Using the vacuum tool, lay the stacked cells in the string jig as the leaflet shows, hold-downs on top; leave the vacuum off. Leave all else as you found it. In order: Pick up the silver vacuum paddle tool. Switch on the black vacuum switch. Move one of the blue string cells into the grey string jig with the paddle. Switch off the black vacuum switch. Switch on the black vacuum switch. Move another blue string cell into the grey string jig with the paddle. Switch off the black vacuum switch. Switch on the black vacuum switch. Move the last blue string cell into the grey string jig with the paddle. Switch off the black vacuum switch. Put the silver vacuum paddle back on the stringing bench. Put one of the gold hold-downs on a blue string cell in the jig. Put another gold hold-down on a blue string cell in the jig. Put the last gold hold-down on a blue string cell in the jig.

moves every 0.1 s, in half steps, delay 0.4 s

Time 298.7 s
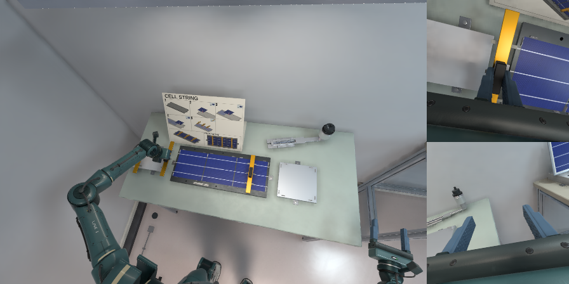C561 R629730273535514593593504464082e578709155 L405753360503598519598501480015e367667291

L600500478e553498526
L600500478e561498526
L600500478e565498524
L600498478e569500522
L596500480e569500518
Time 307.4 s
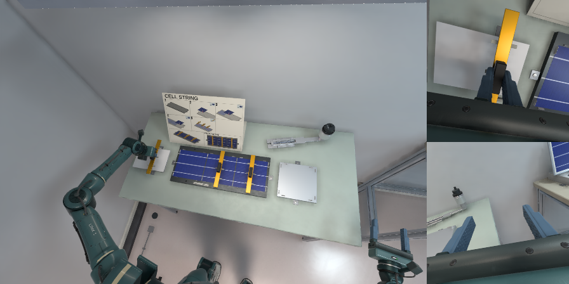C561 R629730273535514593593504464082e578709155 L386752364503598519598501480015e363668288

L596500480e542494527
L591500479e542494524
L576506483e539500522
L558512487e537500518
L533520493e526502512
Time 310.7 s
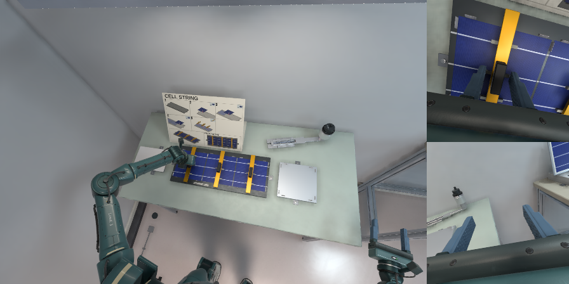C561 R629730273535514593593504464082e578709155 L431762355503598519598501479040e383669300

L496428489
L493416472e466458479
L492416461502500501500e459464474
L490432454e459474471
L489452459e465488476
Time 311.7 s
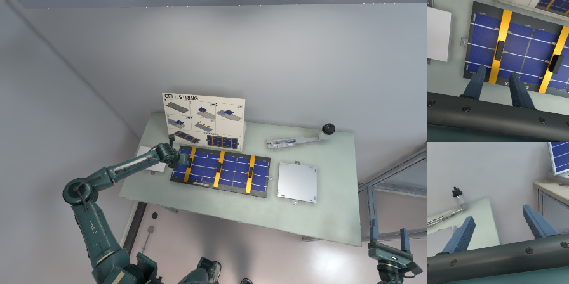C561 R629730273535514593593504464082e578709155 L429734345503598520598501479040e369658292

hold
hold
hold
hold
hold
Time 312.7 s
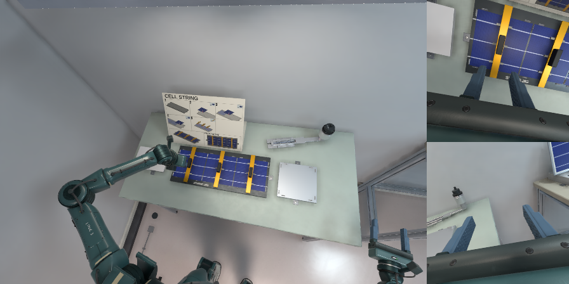C561 R629730273535514593593504464082e578709155 L429732342503598519598501479040e368657290

hold
hold
hold
hold
hold
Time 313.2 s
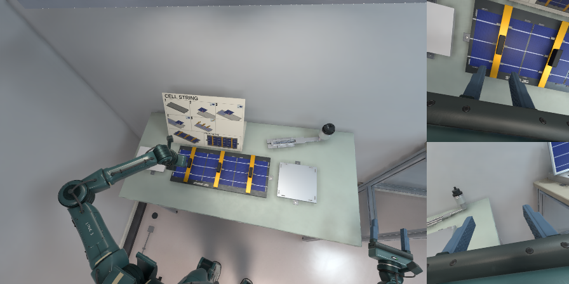C561 R629730273535514593593504464082e578709155 L429732342503598519598501479040e368657290

done
